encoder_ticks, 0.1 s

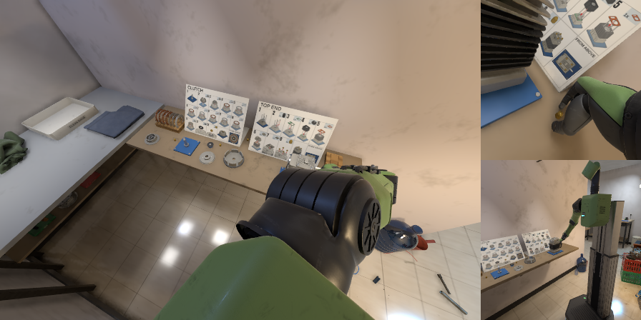R joints -39 51 32 26 82, 41 -691 15, 0 -1 -100, 73 -68 1, 17, tips 15 24 124, 15 69 126, 6 43 74, -10 40 67. Torso joints 837. Base. Head -49 54. Camera 98 -52 802, 38 -44 -81, -75 -66 0
1609,2623,2408,2340,2978,17,15,24,124,15,69,126,6,43,74,-10,40,67,837,0,0,2048,1494,2667

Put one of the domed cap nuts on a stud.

1617,2618,2400,2339,2975,17,15,24,124,15,69,126,6,44,74,-10,40,67,838,0,0,2048,1495,2667
